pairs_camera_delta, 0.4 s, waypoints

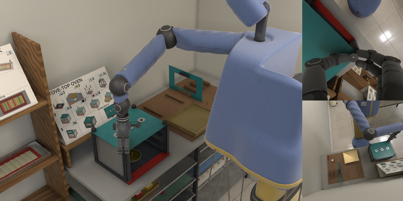R -130 241 1893, 2 85 53, -1 53 -85, 16, tips 0 -20 157, 15 19 160, -15 18 160. Base. Camera 1440, -2 -84 -54

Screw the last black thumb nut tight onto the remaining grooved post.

position x=+3 y=+0 z=-1 rotation rx=+0.8 ry=+36.8 rz=+22.9 grip=-15 thumb thumb_x=+0 thumb_y=+15 thumb_z=-9 index index_x=+0 index_y=-14 index_z=-8 middle middle_x=+0 middle_y=-15 middle_z=-8 | base forward=+0 left=+0 turn_left=+0.0
